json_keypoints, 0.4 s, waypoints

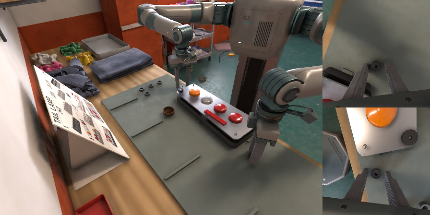R 530 -183 30, 0 0 -100, 82 -58 0, 42. L 748 246 31, 0 0 -100, 95 32 0, 42. Base. Camera 1211 284 546, -58 -53 -62, -64 77 -7
{"right": {"points": [530.1, -183.6, 150.4, 504.7, -165.5, 30.5, 555.2, -201.3, 30.3]}, "left": {"points": [748.2, 246.3, 151.2, 777.6, 256.5, 31.2, 718.7, 236.4, 31.3]}, "base": [0.0, 0.0, 0.000]}

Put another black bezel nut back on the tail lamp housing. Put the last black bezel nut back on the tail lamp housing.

{"right": {"points": [529.5, -183.8, 143.5, 504.3, -165.6, 23.6, 554.7, -201.4, 23.5]}, "left": {"points": [748.2, 246.5, 144.2, 777.7, 256.5, 24.2, 718.8, 236.5, 24.2]}}
